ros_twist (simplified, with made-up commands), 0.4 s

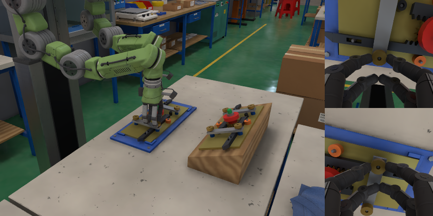R 552 -91 56, 0 0 -100, 26 -97 0, 19, tips 18 -18 146, 18 17 146, -18 6 142, -18 -6 142. L 451 72 57, 0 0 -100, 13 -99 0, 19, tips 18 17 147, 18 -17 147, -18 -8 144, -18 7 144. Base. Camera 1057 -898 598, -44 77 -45, 87 50 0

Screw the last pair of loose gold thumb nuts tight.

right_twist: {linear: {x: 0.000, y: 0.015, z: 0.000}, angular: {x: 0.01, y: -0.01, z: -0.78}}
right_gripper: {position: 0.004}
right_thumb: {thumb_x: 0.000, thumb_y: 0.000, thumb_z: 0.000}
right_index: {index_x: 0.000, index_y: 0.000, index_z: 0.000}
right_middle: {middle_x: 0.000, middle_y: 0.000, middle_z: 0.000}
right_ring: {ring_x: 0.000, ring_y: 0.000, ring_z: 0.000}
left_twist: {linear: {x: 0.003, y: 0.013, z: 0.000}, angular: {x: 0.00, y: 0.00, z: -0.79}}
left_gripper: {position: 0.003}
left_thumb: {thumb_x: 0.000, thumb_y: -0.013, thumb_z: -0.006}
left_index: {index_x: 0.000, index_y: 0.018, index_z: -0.009}
left_middle: {middle_x: 0.000, middle_y: 0.013, middle_z: -0.007}
left_ring: {ring_x: 0.000, ring_y: -0.012, ring_z: -0.007}
cmd_vel: {linear: {x: 0.000, y: 0.000}, angular: {z: 0.000}}
